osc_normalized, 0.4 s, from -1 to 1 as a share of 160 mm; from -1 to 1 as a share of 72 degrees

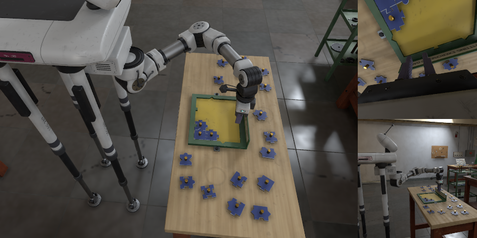R 692 -86 105, 0 0 -100, 12 99 0, 26. Base. Camera 510 -759 916, -6 62 -78, 100 9 0

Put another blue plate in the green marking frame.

[0.673, -0.054, -0.126, -0.001, 0.003, 0.125, 0.53, 0.000, 0.000, 0.000]
